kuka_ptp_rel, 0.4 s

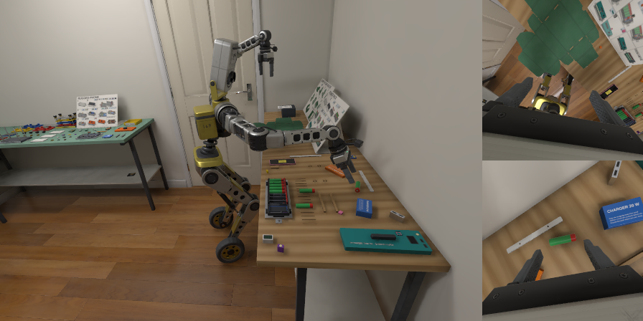R joints 80 84 -78 72 -107 66 33, 459 -658 62, 37 -32 -87, -66 -75 -1, 80. L joints 157 14 -119 70 -28 108 -119, 358 80 408, 0 0 -100, 21 -98 0, 110. Torso joints 312. Base. Camera -164 -1367 612, 18 87 -46, 96 -25 -9

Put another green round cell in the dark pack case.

R: PTP_REL {A1 -0.45, A2 -0.11, A3 -0.26, A4 0.03, A5 -0.22, A6 -0.66, A7 0.65}
L: PTP_REL {A1 -0.03, A2 -0.03, A3 0.00, A4 -0.05, A5 -0.01, A6 0.01, A7 -0.02}
